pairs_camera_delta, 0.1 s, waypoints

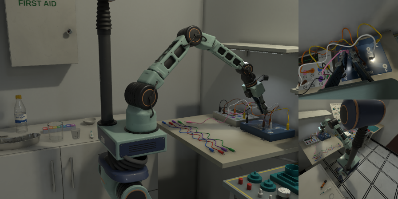R 616 58 1684, 50 76 41, 41 21 -89, 10. Base. Camera 555, 0 -97 -23

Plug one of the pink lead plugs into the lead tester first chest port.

position x=+0 y=+15 z=+3 rotation rx=+0.0 ry=-0.4 rz=+0.0 grip=-10 | base forward=+0 left=+0 turn_left=+0.0
